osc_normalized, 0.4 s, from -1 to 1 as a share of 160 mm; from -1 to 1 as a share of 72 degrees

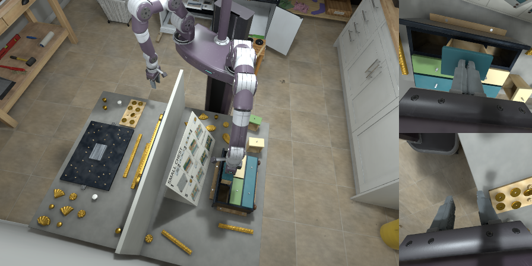R 293 -234 150, 1 0 -100, 96 27 1, 43. L 486 471 185, -1 1 -100, -89 -45 0, 5. Base. Camera 900 573 1255, -40 -29 -87, -63 78 3

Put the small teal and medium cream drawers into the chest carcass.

[-0.002, 0.000, 0.001, 0.000, 0.000, 0.000, 0.09, -0.002, 0.003, -0.042, 0.000, 0.000, 0.000, 1.00, 0.000, 0.000, 0.000]
